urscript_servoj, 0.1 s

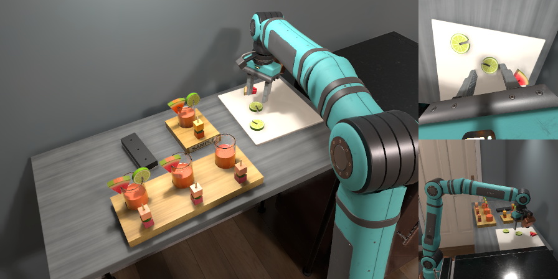R joints 6 9 91 6 85 53, 732 -48 946, -7 11 -99, 87 50 0, 52. Base. Camera -83 330 1625, 69 -18 -70, -29 -96 -5
servoj([0.1060, 0.1588, 1.5823, 0.1049, 1.4776, 0.9324])
rq_move(133)
set_base([0.000, 0.000, 0.0000])

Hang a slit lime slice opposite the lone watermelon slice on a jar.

servoj([0.1161, 0.1700, 1.5713, 0.1174, 1.4809, 0.9291])
